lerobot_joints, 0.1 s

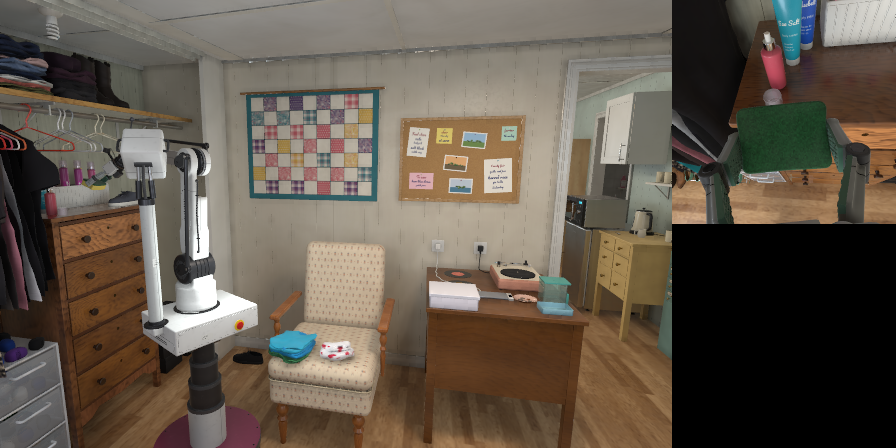R joints -4 -5 85 38 47 -49, 663 159 1411, 65 50 -58, 61 -79 0, 85. Torso joints 295. Base. Camera -1501 809 1528, 65 -74 -17, -75 -66 0
{"j1.pos": -4.3, "j2.pos": -4.9, "j3.pos": 84.5, "j4.pos": 37.6, "j5.pos": 46.9, "j6.pos": -48.7, "grip.pos": 67, "t1.pos": 294.8, "forward.pos": 0.0, "left.pos": 0.0, "turn_left.pos": 0.0}

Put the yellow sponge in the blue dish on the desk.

{"j1.pos": -4.3, "j2.pos": -4.8, "j3.pos": 84.5, "j4.pos": 37.6, "j5.pos": 47.0, "j6.pos": -48.7, "grip.pos": 67, "t1.pos": 294.8, "forward.pos": -0.2, "left.pos": -0.1, "turn_left.pos": 0.0}
